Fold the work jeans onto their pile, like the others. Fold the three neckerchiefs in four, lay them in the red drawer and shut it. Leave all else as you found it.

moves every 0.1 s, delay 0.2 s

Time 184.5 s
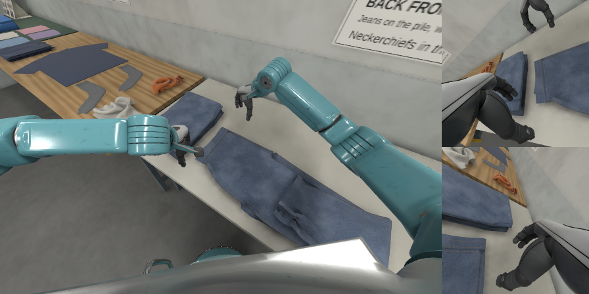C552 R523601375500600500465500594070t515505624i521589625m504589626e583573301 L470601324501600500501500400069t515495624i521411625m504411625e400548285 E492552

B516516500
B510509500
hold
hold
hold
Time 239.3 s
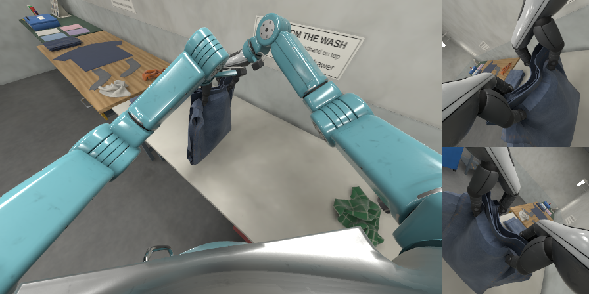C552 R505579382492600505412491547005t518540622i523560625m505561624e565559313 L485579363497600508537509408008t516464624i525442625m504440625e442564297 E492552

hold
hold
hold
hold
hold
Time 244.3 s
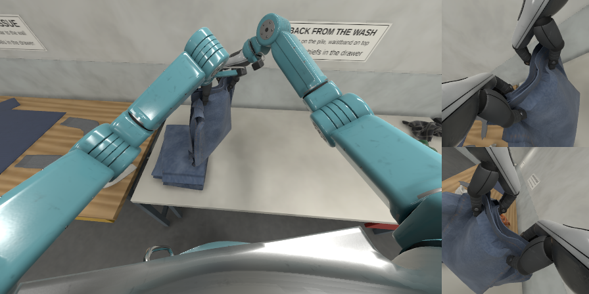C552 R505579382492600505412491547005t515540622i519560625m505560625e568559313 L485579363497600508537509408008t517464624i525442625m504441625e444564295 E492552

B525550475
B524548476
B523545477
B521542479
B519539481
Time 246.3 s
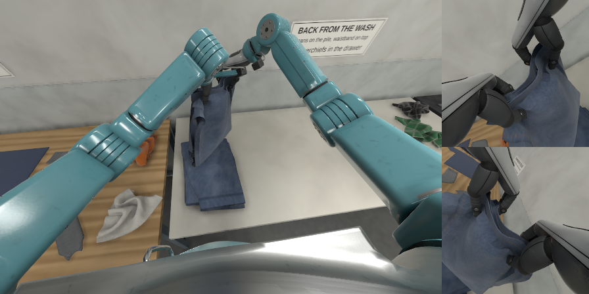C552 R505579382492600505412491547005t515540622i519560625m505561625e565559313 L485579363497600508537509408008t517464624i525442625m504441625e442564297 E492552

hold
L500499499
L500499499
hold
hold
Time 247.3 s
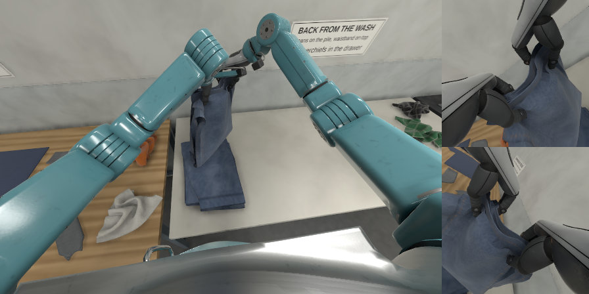C552 R505579382492600505412491547005t515541622i519560625m505561625e565559313 L485579363497600508537509408008t517464624i525442625m504441625e442564297 E492552

hold
hold
hold
hold
R499499500501503500500 L497498503501503500500
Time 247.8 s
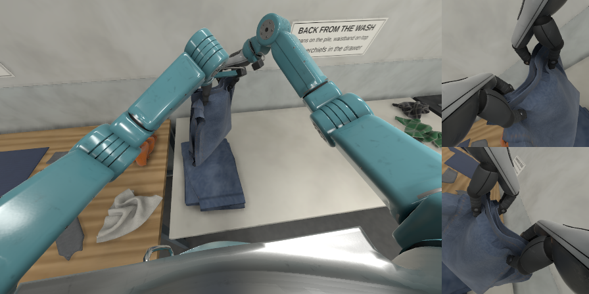C552 R505579382492600505412491547005t515541622i519560625m505561625e565559313 L485579363497600508537509408008t517464624i525442625m504441625e442564297 E492552

R498499501501507501500 L493498507501507501500e487496502
R496500502501510501500 L489499511501510501500e480493502
R494500503502512501500m500491496 L487498514502512501500e479494501
R494499504502513501500 L487498515502513501500e481497500
R494499503502513501500 L488498514502513501500e483499499
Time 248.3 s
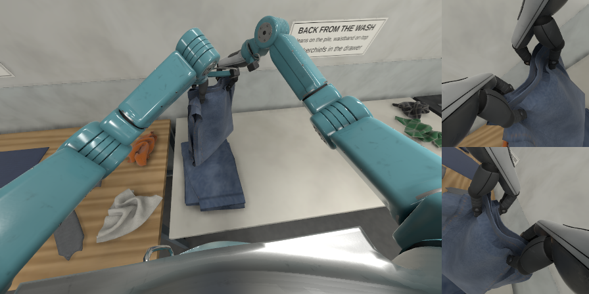C552 R504579383492599507418489556005t515541622i519560625m505561625e566560313 L481579367496599510527510404007t517464624i525442625m504441625e437563297 E492552

R494499504502513501500 L487499515502513500500e484499499
R493499504502513501500 L488499515502513500500
R493500503502513501500 L488499514502514501500
R493499503502513501500 L488498514502513501500
R492499504502512501500 L488498515502512501500
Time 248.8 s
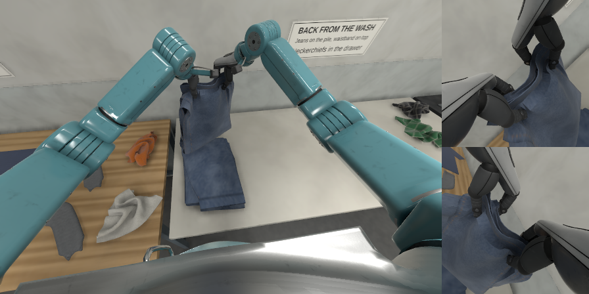C552 R501579385492599512433486573005t514541622i519560625m505561625e565563312 L475579375498599514504514401007t518464624i525442625m504441625e429562297 E492552

R491499505503511501500t504524489 L487499516503511500500
R489501505503510500500 L487500517503511500500
R489501505503510500500i501480492 L487501517503510500500
R489502505503510501500 L488501516503510500500
R491503505503510501500 L490502513503510500500
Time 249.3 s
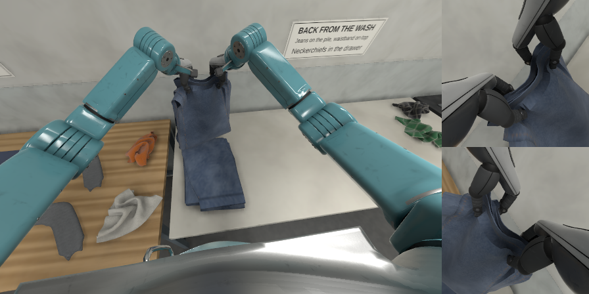C552 R496580388494598517450482585005t514541622i520560625m505561625e560564312 L469580384500598518483518403007t518464624i525442625m504441625e423561296 E492552

R494504503503508500500i497481492 L493502508503508501500
R497505501503506500500 L497504504503506500500
R499508499 L499507501502504500500
R500511499500501500500 L500511499
R500513500 L500513499
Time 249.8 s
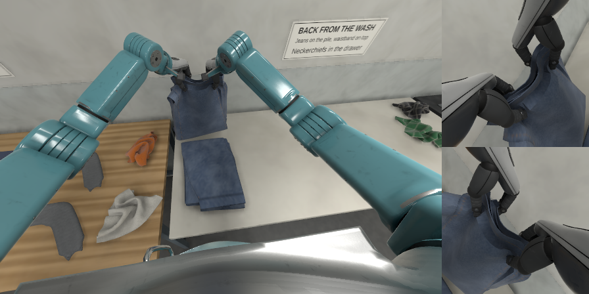C552 R493583390496597523463477590005t515540623i522559625m504561625e555566311 L465583389502597522469522407007t518464624i525442625m504441625e421561296 E492552

R500514500 L500514499
R500512499 L500512500
R501510499 L500509499
L501504499
R500501499
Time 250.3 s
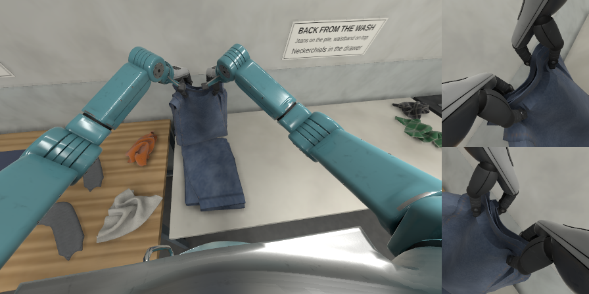C552 R493590390496597522463478590005t515540623i522559625m504561625e555569310 L465589389502597522469522407007t518464624i525442625m504441625e421565295 E492552

hold
hold
hold
hold
R500499500
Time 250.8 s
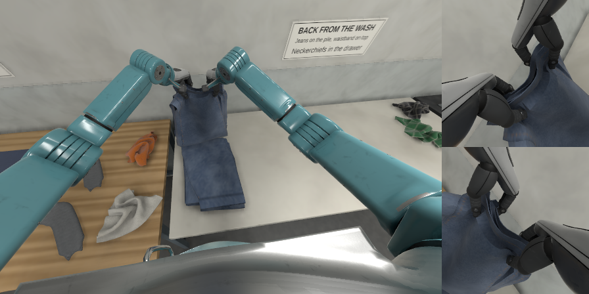C552 R493590390496597522463478590005t515540623i522559625m504561625e555569310 L465590389502597522469522407007t518464624i525442625m504441625e421565295 E492552

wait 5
R501505495 L501504495
R502512491 L502511490500500500500
R504519486500499499500 L503517485499499500500
R505520484501498499500 L505519482499498500500
R505521481500498500500 L505520479
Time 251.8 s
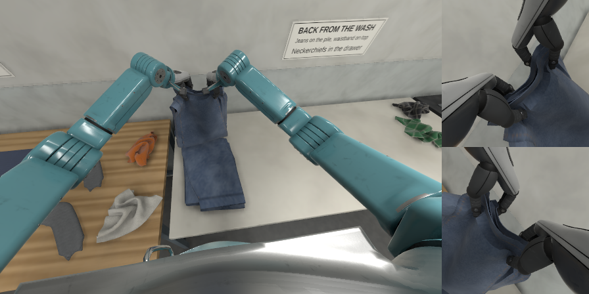C552 R493593388496597522463478590005t515540623i522559625m504561625e558573308 L465593387502597522470522407007t518464624i525442625m504441625e420569292 E492552

R505521480499498500500 L506520478500499500500i495519492
R505520480499498500500 L506519478499498500500e491515488
R506519480499498500500 L505518477
R506518479499498500500e516512490 L506518477499498500500
R506518478e516511489 L506518477i498520491
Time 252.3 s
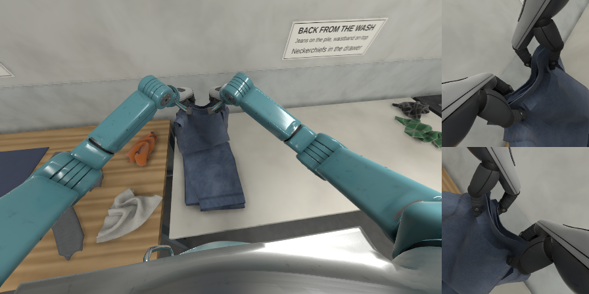C552 R496603379496597522460478589005t515540623i522559625m504561625e563581303 L468603377502598521473521406007t517464624i522442626m504442625e417576288 E492552

R505518478499498499500 L506518476499499500500
R506518478 L506517476499498500500
R506518478499498500500 L506517476499498500500
R506518478499498500500 L506517476499498500500
R506518478499498500500 L506518476
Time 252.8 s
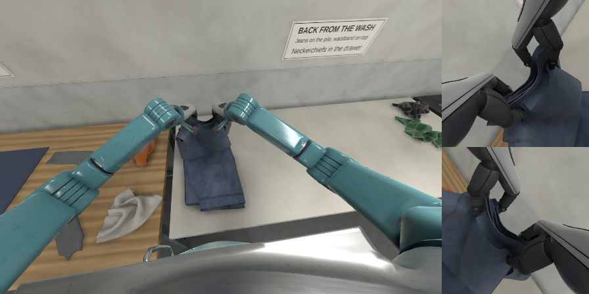C552 R499614367496598520457480588005t515540623i522559625m504561625e572589296 L471613363501598520476520405007t516464624i520442625m504442625e414586279 E492552

R505518478499498500500 L506519477499498500500
R505519478499498500500 L505519477
R505519479 L506518477499499500500
R506519479499499500500 L506518477499499500500
R506519479 L506519477499499500500
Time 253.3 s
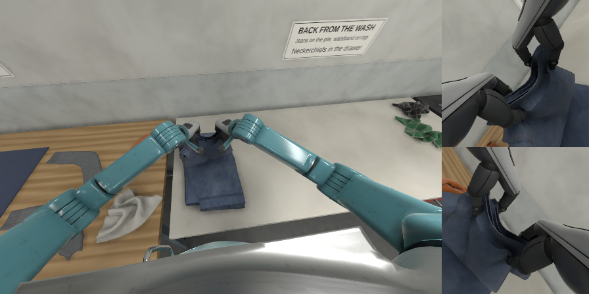C552 R501623356495598519454481586005t515540623i522559625m504561625e577593289 L474622352501598519479519404007t516464624i520442625m504442625e413592273 E492552

R505519478500498500500 L506519477499499500500e499510486
R505519478500498499500 L506519477500499500500e499509486
R505519478 L506518477500498500500
R506519479499499500500 L505519477
R505520479 L505519477499499500500
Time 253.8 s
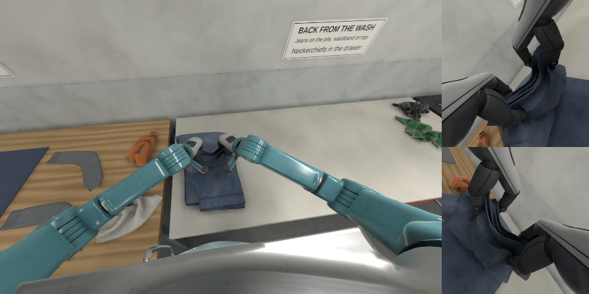C552 R504633345495598518451481585005t515540623i522559625m504561625e583598281 L476632341500598518481518404007t516464624i520442625m504442625e413598265 E492552

R505520479499498500500 L505520477499499500500
R505520479 L506520478499499500500
R505520480 L506520479499499500500
R505521480500499500500e508503485 L506521479500499500500
R505521480 L506521479500499500500
